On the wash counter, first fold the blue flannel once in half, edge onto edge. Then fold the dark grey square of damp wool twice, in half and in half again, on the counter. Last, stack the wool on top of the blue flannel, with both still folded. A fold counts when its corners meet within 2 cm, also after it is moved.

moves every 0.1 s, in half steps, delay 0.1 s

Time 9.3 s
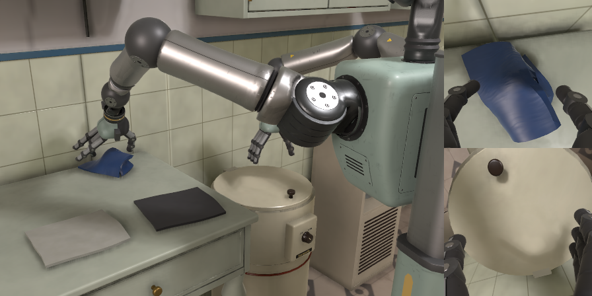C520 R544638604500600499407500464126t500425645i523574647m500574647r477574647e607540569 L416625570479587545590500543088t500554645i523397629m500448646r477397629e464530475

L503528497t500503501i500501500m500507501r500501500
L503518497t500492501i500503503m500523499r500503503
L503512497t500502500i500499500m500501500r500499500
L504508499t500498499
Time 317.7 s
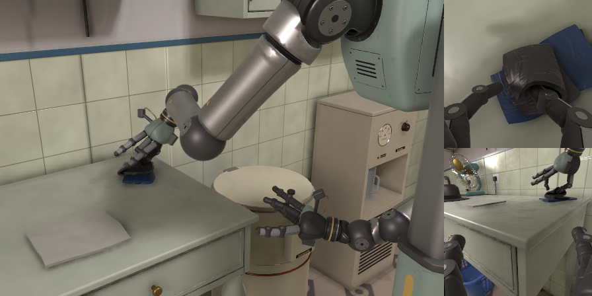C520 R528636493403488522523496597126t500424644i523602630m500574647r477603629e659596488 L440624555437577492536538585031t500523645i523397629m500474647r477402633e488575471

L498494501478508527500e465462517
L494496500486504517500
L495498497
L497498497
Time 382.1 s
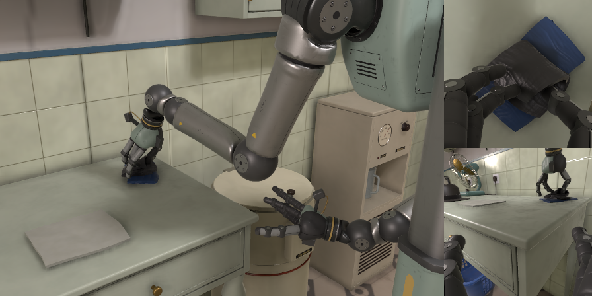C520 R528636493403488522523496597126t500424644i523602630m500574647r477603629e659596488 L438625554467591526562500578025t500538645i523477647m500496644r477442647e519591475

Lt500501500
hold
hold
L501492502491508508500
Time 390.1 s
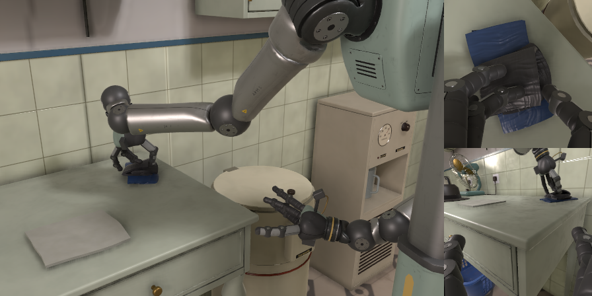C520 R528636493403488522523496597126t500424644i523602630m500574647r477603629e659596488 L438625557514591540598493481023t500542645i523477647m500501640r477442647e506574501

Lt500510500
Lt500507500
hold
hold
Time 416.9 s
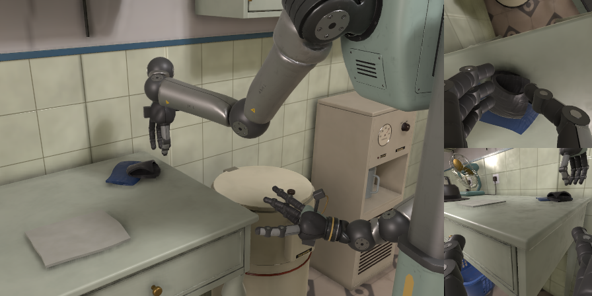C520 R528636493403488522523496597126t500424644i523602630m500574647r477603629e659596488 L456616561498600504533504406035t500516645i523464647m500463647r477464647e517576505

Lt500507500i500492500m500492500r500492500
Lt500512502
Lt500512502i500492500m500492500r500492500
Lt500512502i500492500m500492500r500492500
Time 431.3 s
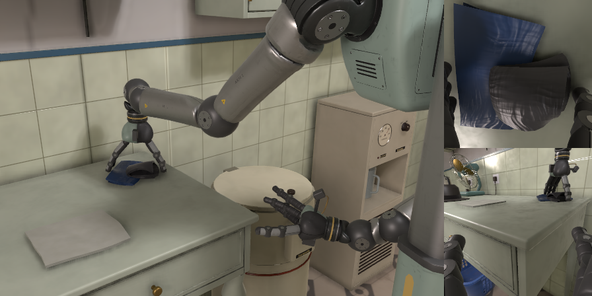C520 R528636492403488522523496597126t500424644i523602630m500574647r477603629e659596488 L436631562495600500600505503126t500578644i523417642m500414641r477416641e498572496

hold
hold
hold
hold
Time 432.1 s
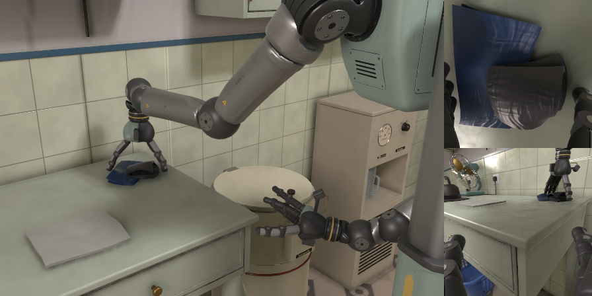C520 R528636493403488522523496597126t500424644i523602630m500574647r477603629e659596488 L437630562494600500600506502126t500578644i523416642m500416642r477416641e500574495

L516494500501500502500
L513494500
L510494499
hold
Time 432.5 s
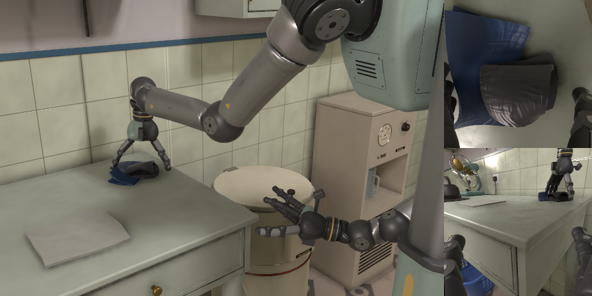C520 R528636493403488522523496597126t500424644i523602630m500574647r477603629e659596488 L440630562493600500600507503126t500578644i523416642m500416642r477415641e501575494

hold
hold
hold
hold
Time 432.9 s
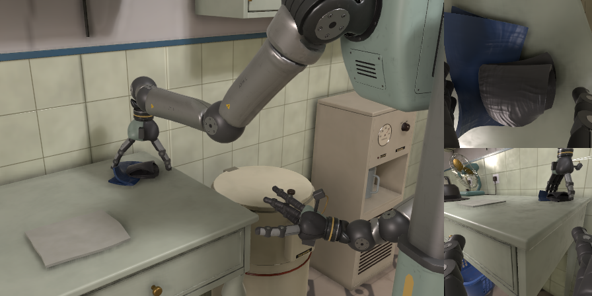C520 R528636493403488522523496597126t500424644i523602630m500574647r477603629e659596488 L440630562493600500600507503126t500578644i523416642m500416642r477415641e502576494

Lt500502499i500502501m500502501r500502501
Lt500506497
hold
Lt500505497
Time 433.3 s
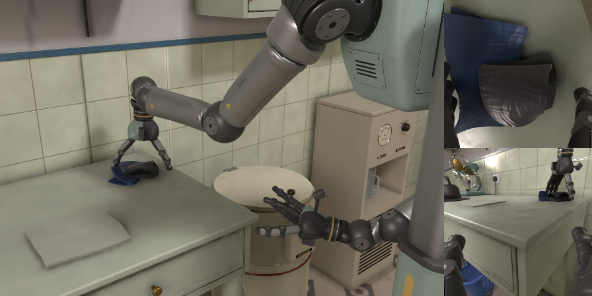C520 R528636493403488522523496597126t500424644i523602630m500574647r477603629e659596488 L440630562493600500600507503126t500581642i523417642m500417642r477416642e502576494

Lt500504498r500501501
Lt500503498
hold
hold
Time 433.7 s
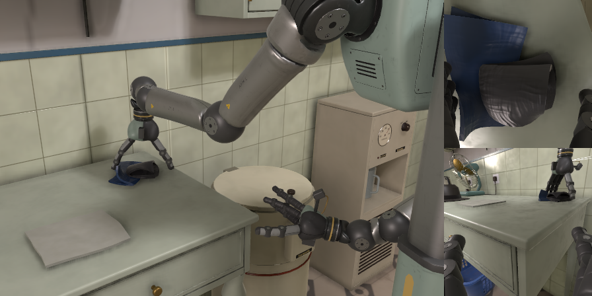C520 R528636493403488522523496597126t500424644i523602630m500574647r477603629e659596488 L440630562493600500600507503126t500585640i523417642m500417643r477417642e502576494

hold
hold
hold
L499500498
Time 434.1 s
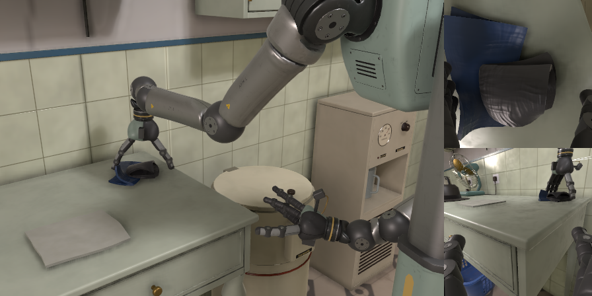C520 R528636493403488522523496597126t500424644i523602630m500574647r477603629e659596488 L440630562493600500600507503126t500585639i523417642m500417643r477417643e502576494

L493500498499500498500
L492500499500500497500
L492500499500500497500
L493502498500500497500
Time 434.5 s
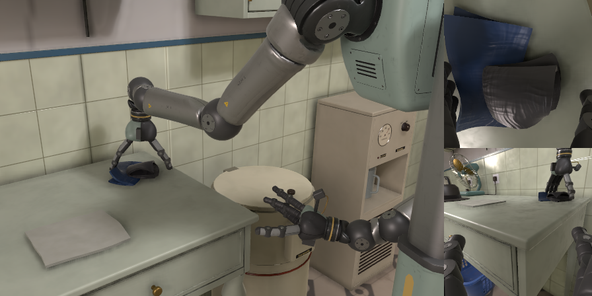C520 R528636493403488522523496597126t500424644i523602630m500574647r477603629e659596488 L438631562495600500600505502126t500585639i523417642m500417643r477417643e500574496

L493502498500500497500
L495502497500500497500
L495502497500498497500
L494504500500498497500
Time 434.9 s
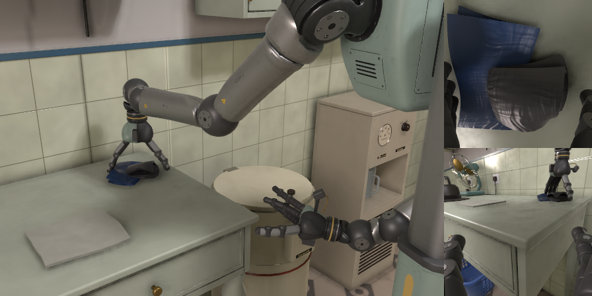C520 R528636493403488522523496597126t500424644i523602630m500574647r477603629e659596488 L436632562497600500600503503126t500585639i523417642m500417643r477417643e498572496

L494504500500500497500
L499502498
hold
hold
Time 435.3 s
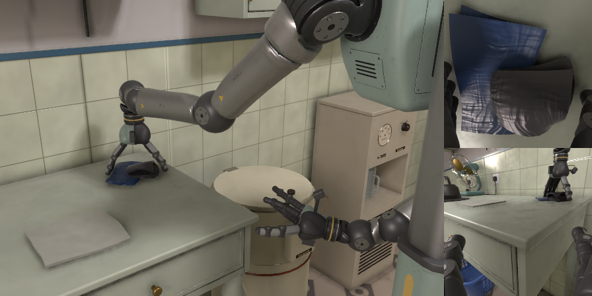C520 R528636493403488522523496597126t500424644i523602630m500574647r477603629e659596488 L435633562499600500600501503126t500585639i523417642m500417643r477417643e497570497

hold
hold
hold
hold
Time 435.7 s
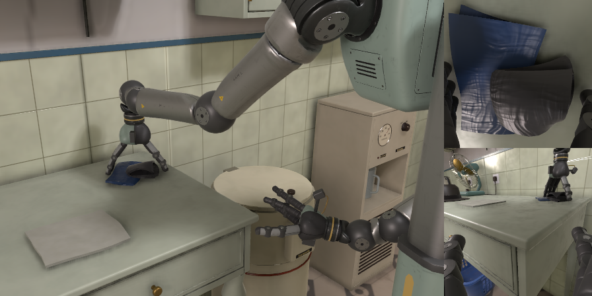C520 R528636493403488522523496597126t500424644i523602630m500574647r477603629e659596488 L435633562499600500600501503126t500585639i523417642m500417643r477417643e497570497

hold
hold
L502488499
L502478499
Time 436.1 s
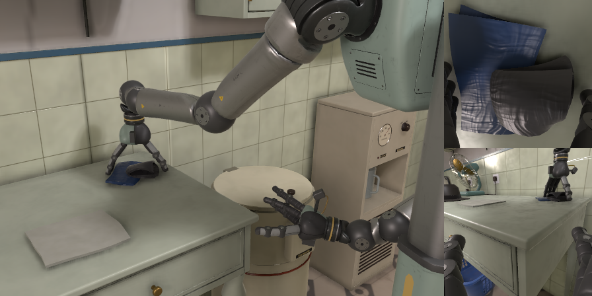C520 R528636493403488522523496597126t500424644i523602630m500574647r477603629e659596488 L435633562499600500600501503126t500585639i523417642m500417643r477417643e497570497

L503472500
L504472499
L504474499
L502476499
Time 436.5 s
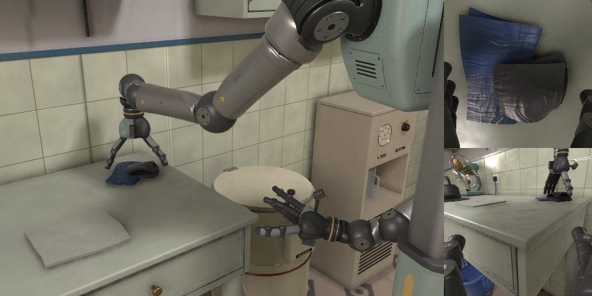C520 R528636493403488522523496597126t500424644i523602630m500574647r477603629e659596488 L435627562499600500600501503126t500585639i523417642m500417643r477417643e497570498

L502476499
L503474500
L504474499
L504476499
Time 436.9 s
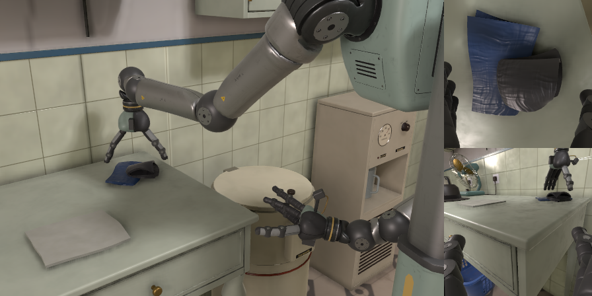C520 R528636493403488522523496597126t500424644i523602630m500574647r477603629e659596488 L435622562499600500600501503126t500585639i523417642m500417643r477417643e498570499

L503484497
hold
L502498499
hold
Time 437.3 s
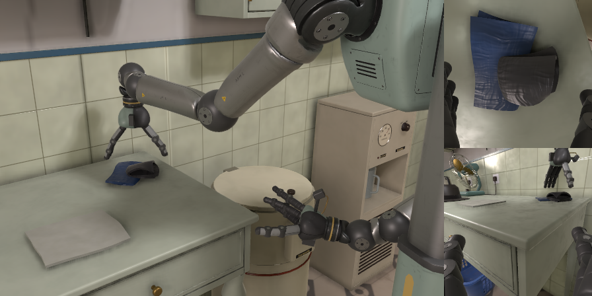C520 R528636493403488522523496597126t500424644i523602630m500574647r477603629e659596488 L435620562499600500600501503126t500585639i523417642m500417643r477417643e498570499

Lt500497502i500506503m500506503r500506503
Li500508504m500507504r500508504
Lm500507503r500507503
Li500505502m500505502
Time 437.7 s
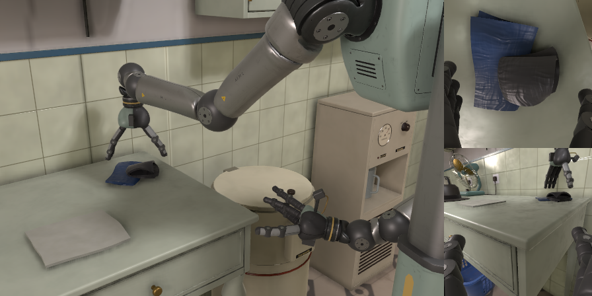C520 R528636493403488522523496597126t500424644i523602630m500574647r477603629e659596488 L435620562499600500600501503126t500583641i523423646m500423646r477424646e498570499

Lr500502501
hold
Lt500499500
Lt500498500
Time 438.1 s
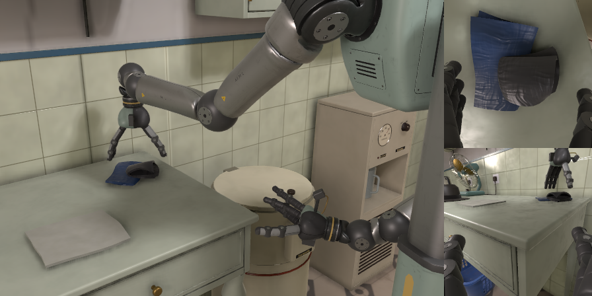C520 R528636493403488522523496597126t500424644i523602630m500574647r477603629e659596488 L435620562499600500600501503126t500582641i523426647m500426646r477425647e498570499

Lt500498501
Lt500496502
Lt500495502
hold
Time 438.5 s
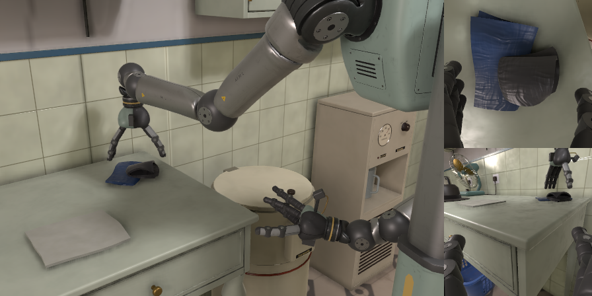C520 R528636493403488522523496597126t500424644i523602630m500574647r477603629e659596488 L435620562499600500600501503126t500579643i523426647m500426646r477426647e498570499

hold
L502494506500510503500t500496501
L505492515501518504500t500496501
L504490517501520504500t500496501
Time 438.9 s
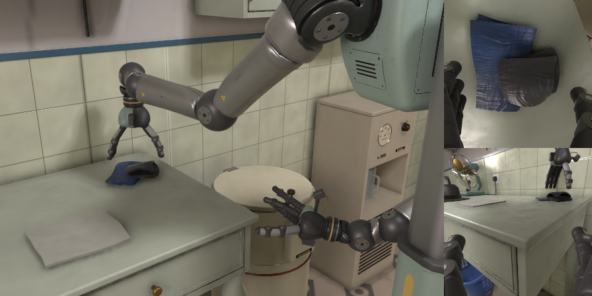C520 R528636493403488522523496597126t500424644i523602630m500574647r477603629e659596488 L435620563497600500600503497126t500574644i523426647m500426646r477426647e498570499

L504490517501522504500t500497501
L503490516502522506500
L505492515501518504500
L504494507500512503500
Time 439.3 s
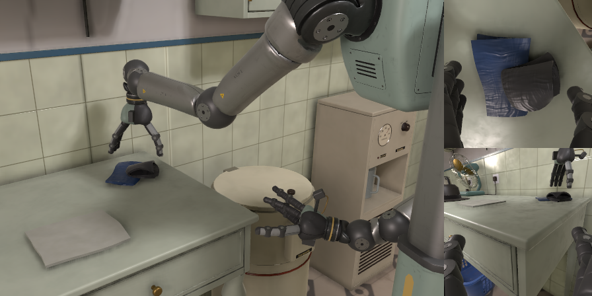C520 R528636493403488522523496597126t500424644i523602630m500574647r477603629e659596488 L435618567494600501598506481126t500571645i523426647m500426646r477426647e497568500

hold
hold
Li500495498m500494497r500493497
Lm500491496r500491496
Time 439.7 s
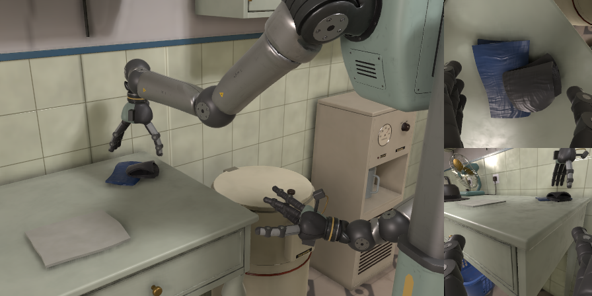C520 R528636493403488522523496597126t500424644i523602630m500574647r477603629e659596488 L435618568493600501597507479126t500571645i523425646m500425646r477424646e497568500

Li500495498m500491496r500491496
Lm500491495r500491495
Lm500491495r500492495
Lm500491495r500493495
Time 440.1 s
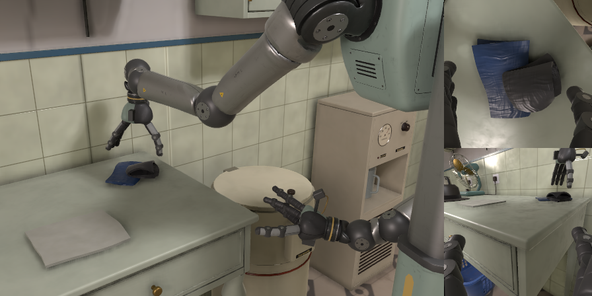C520 R528636493403488522523496597126t500424644i523602630m500574647r477603629e659596488 L435618568493600501598507479126t500571645i523421644m500414640r477413641e497568500

Lm500491495r500493495
Lm500492494r500492495
Lr500493495
Lt500501499m500497497
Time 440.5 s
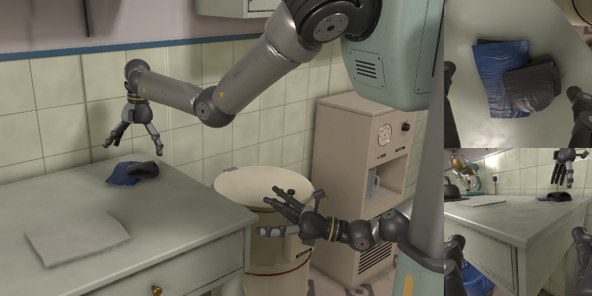C520 R528636493403488522523496597126t500424644i523602630m500574647r477603629e659596488 L435618568493600501598507479126t500571645i523421644m500405635r477404635e497568500

Lr500497497
Lr500497497
Lt500504498r500497497
hold
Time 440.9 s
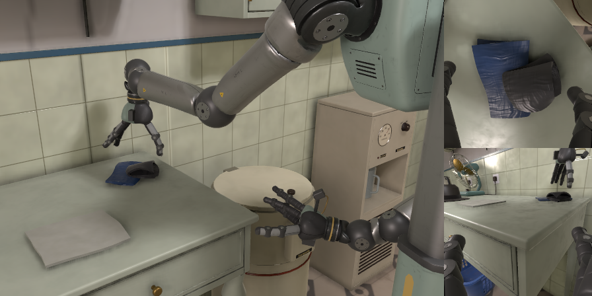C520 R528636493403488522523496597126t500424644i523602630m500574647r477603629e659596488 L435618568493600501598507479126t500572644i523421644m500402633r477406636e497568500

hold
Lt500502499r500497497
hold
Lt500501499r500497497
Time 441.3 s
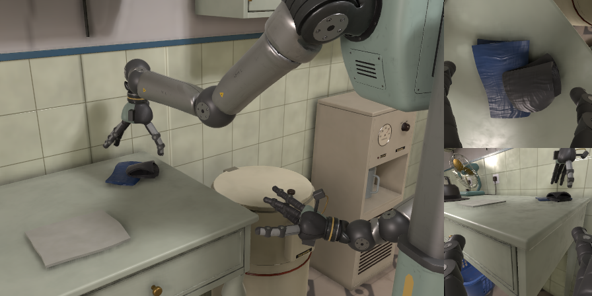C520 R528636493403488522523496597126t500424644i523602630m500574647r477603629e659596488 L435618568493600501598507479126t500575643i523421644m500402633r477407637e497568500

Lr500497498
hold
hold
Lt500499500r500497497
